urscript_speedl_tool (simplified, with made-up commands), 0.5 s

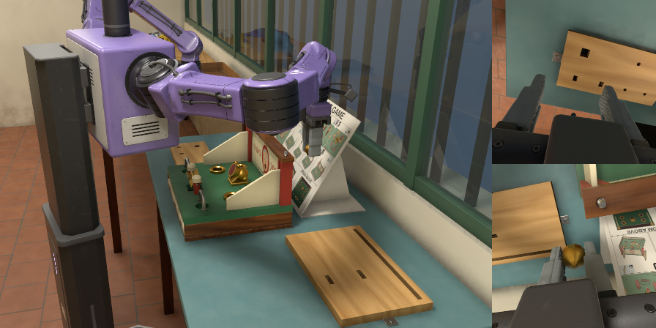R 160 426 1124, 1 100 0, -27 0 96, 26. L -188 482 1710, 0 100 0, 32 0 -95, 69. Base. Camera 653, 0 38 92, 100 0 0

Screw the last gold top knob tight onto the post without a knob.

right: speedl(in_tool([0.074, 0.054, -0.038, 0.00, 0.02, -0.70]), a=5)
right: rq_move(255)
left: speedl(in_tool([0.000, 0.000, 0.000, 0.00, 0.00, 0.00]), a=5)
left: rq_move(68)
set_base([0.000, 0.000, 0.000])
